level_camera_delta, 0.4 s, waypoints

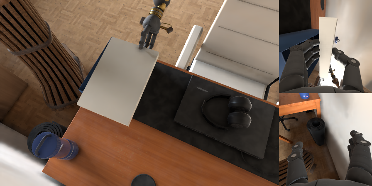R -860 744 299, 54 63 -57, -67 -9 -74, 126, tips 0 -75 145, 23 74 147, 0 74 147, -23 74 147. L -20 693 481, -39 28 -88, -12 -96 -25, 30, tips 0 25 144, 23 -23 146, 0 -23 146, -23 -22 146. Camera 891, -4 93 36, 100 5 0

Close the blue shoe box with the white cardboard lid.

R500500500 L471532574501505500485t500477491i500511497m500511497r500513496
